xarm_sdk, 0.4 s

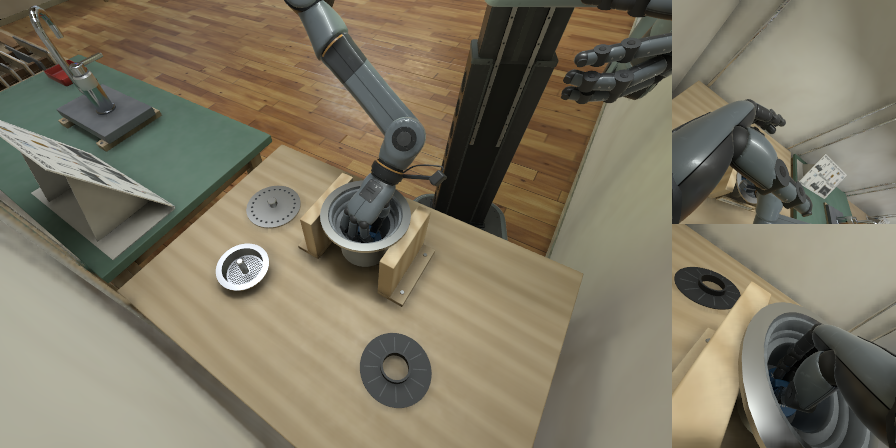R 474 -306 837, 4 -2 -100, 81 -59 4, 11, tips 11 27 124, 24 50 123, 6 57 125, -14 64 122. L 428 -60 1241, -18 -98 -8, -95 16 26, 96, tips 17 13 122, 29 -106 124, 6 -107 125, -18 -107 121. Camera 887 -249 1434, -58 -18 -80, -21 98 -7
right.set_servo_cartesian([473.8, -306.3, 837.2, 177.6, -0.2, 54.0])
right.set_gripper_position(93)
right.move_thumb(11.1, 26.6, 123.8)
right.move_index(23.8, 50.4, 122.7)
right.move_middle(5.6, 56.8, 124.8)
right.move_ring(-14.0, 63.8, 122.4)
left.set_servo_cartesian([428.0, -60.1, 1241.2, 107.4, -74.2, -27.5])
left.set_gripper_position(850)
left.move_thumb(16.8, 12.6, 122.0)
left.move_index(29.1, -105.9, 123.5)
left.move_middle(5.6, -106.9, 124.6)
left.move_ring(-18.0, -107.0, 121.0)

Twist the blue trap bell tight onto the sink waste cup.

right.set_servo_cartesian([475.1, -306.3, 869.2, 177.5, -0.2, 53.4])
right.set_gripper_position(177)
right.move_thumb(13.9, 24.8, 123.3)
right.move_index(25.0, 60.0, 124.3)
right.move_middle(5.6, 63.3, 124.7)
right.move_ring(-14.1, 67.7, 122.4)
left.set_servo_cartesian([427.8, -59.8, 1241.1, 107.4, -74.2, -27.5])
